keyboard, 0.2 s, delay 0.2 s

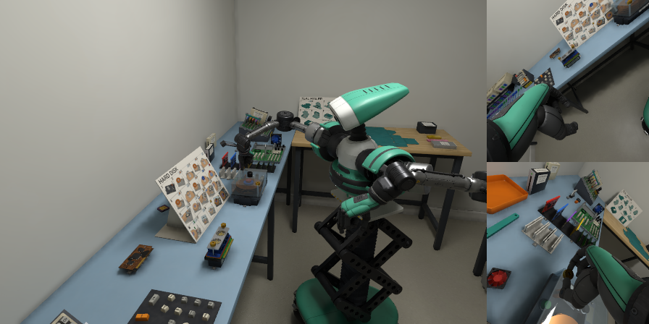R -16 655 1548, -1 100 -1, 16 1 99, 8, tips 17 31 106, 18 62 108, 7 45 62, -10 43 56, -22 42 51. L 309 538 785, 1 100 1, 97 0 -25, 21, tips 15 -22 125, 15 -72 126, 7 -43 74, -10 -40 66, -21 -39 60. Base. Camera 762, -1 37 93, 100 2 0

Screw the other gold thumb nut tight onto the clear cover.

R> s1 x8 L> x1
